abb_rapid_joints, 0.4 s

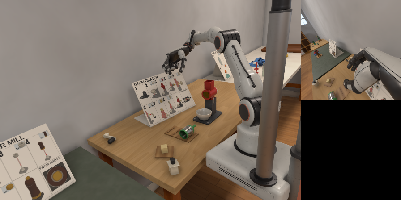R joints 26 39 60 0 139 -101, 600 -50 1145, -56 55 -63, 71 71 -1, 44, tips 22 34 176, 34 99 178, 9 99 178, -14 57 94, -30 55 85. Torso joints 478. Base. Camera -344 793 1480, 77 -52 -37, -59 -80 -11
MoveAbsJ [26.2,39.0,59.6,0.4,139.2,-101.3], vmax, fine, tool0;
g_MoveTo 43.6;
Set_thumb [21.5,34.0,176.4];
Set_index [33.9,98.7,178.0];
Set_middle [9.0,99.3,178.0];
Set_ring [-13.9,57.0,93.7];
Set_little [-30.3,55.1,84.7];
Set_torso [478.4];
Set_base [0.0,0.0,0.0];

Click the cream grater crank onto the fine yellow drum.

MoveAbsJ [15.1,37.2,58.7,3.8,130.3,-102.6], vmax, fine, tool0;
Set_thumb [21.7,33.9,176.4];
Set_middle [8.9,99.4,178.0];
Set_ring [-13.9,57.1,94.2];
Set_little [-29.9,55.1,84.7];
Set_base [0.0,0.1,0.0];
